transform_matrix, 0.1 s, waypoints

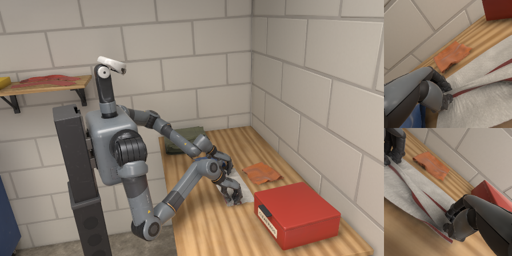R 492 -198 18, 0 2 -100, 97 -23 0, 2, tips 16 42 121, 25 60 125, 6 61 124, -14 62 123. L 595 20 16, 3 -3 -100, -98 19 -4, 0, tips 18 -45 120, 25 -60 125, 6 -62 124, -14 -62 123. Base. Camera -120 -1192 844, 38 85 -37, 90 -43 -6
right matrix: 0.226 0.974 -0.001 0.492 0.974 -0.226 0.016 -0.198 0.015 -0.004 -1.000 0.018; gripper: 0.002; thumb: 0.016 0.042 0.121; index: 0.025 0.060 0.125; middle: 0.006 0.061 0.124; ring: -0.014 0.062 0.123
left matrix: -0.194 -0.980 0.034 0.595 -0.981 0.193 -0.030 0.020 0.023 -0.039 -0.999 0.016; gripper: 0.000; thumb: 0.018 -0.045 0.120; index: 0.025 -0.060 0.125; middle: 0.006 -0.062 0.124; ring: -0.014 -0.062 0.123
base: 0.000 0.000 0.000

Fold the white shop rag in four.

right matrix: 0.225 0.974 -0.002 0.498 0.974 -0.225 0.013 -0.200 0.012 -0.004 -1.000 0.014; gripper: 0.082; thumb: 0.017 -0.010 0.121; index: 0.028 0.093 0.125; middle: 0.006 0.094 0.125; ring: -0.016 0.088 0.122
left matrix: -0.193 -0.981 0.032 0.600 -0.981 0.192 -0.029 0.019 0.022 -0.037 -0.999 0.014; gripper: 0.082; thumb: 0.017 0.010 0.121; index: 0.028 -0.095 0.124; middle: 0.006 -0.092 0.124; ring: -0.016 -0.090 0.121
